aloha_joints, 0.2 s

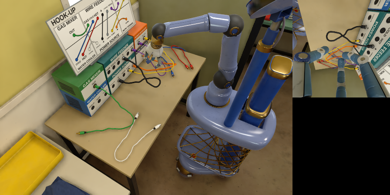R joints -48 1 -19 100 -19 71 56, 451 130 1136, 29 -19 -94, 88 -34 34, 28, tips 0 -43 147, 10 5 146, -10 5 147. Torso joints 501. Base. Camera -32 928 1911, 36 -53 -76, -85 -52 -4
[-0.835, 0.014, -0.330, 1.746, -0.326, 1.232, 0.974, 0.20, 0.000, -0.043, 0.147, 0.010, 0.005, 0.146, -0.010, 0.005, 0.147, 0.501, 0.000, 0.000, 0.000]

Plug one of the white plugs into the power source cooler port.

[-0.349, 0.128, 0.199, 1.600, -0.235, 1.446, 0.967, 0.20, 0.000, -0.043, 0.147, 0.010, 0.006, 0.146, -0.011, 0.005, 0.147, 0.501, 0.000, 0.000, 0.000]
